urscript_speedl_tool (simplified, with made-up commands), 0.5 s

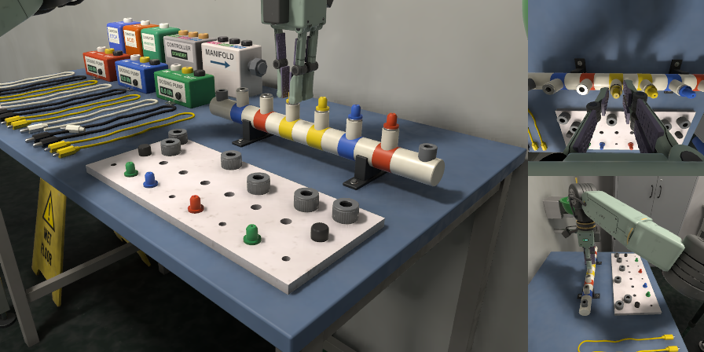R 40 191 716, 0 100 0, 71 0 -70, 23. Base. Camera 1099, -1 43 90, 100 2 0

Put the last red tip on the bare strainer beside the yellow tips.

speedl(in_tool([-0.098, 0.021, -0.034, 0.00, 0.00, 0.00]), a=5)
rq_move(206)
set_base([0.000, 0.000, 0.000])
